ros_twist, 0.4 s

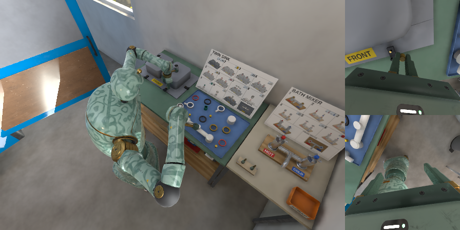R 365 -189 292, 0 0 -100, 0 -100 0, 110. L 372 394 71, 1 -1 -100, 20 -98 1, 15. Base. Camera 314 -567 1067, 5 56 -83, 99 -12 -3

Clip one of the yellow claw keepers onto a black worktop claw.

right_twist: {linear: {x: 0.000, y: 0.000, z: 0.000}, angular: {x: 0.00, y: 0.00, z: 0.00}}
right_gripper: {position: 0.110}
left_twist: {linear: {x: -0.021, y: 0.038, z: -0.016}, angular: {x: 0.01, y: 0.00, z: 0.05}}
left_gripper: {position: 0.000}
cmd_vel: {linear: {x: 0.000, y: 0.000}, angular: {z: 0.000}}
